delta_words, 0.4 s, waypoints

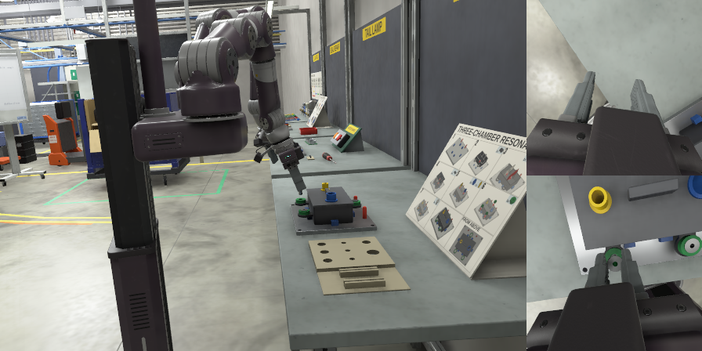R 95 317 1297, 34 94 -2, 1 -2 -100, 20. L 46 275 1540, 28 91 31, 74 0 -67, 50. Base. Camera 410, -1 21 98, 100 7 0

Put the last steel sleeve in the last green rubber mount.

R down 4 away 2 tipaway 0 close 3 L right 0 cw 1 B500499500
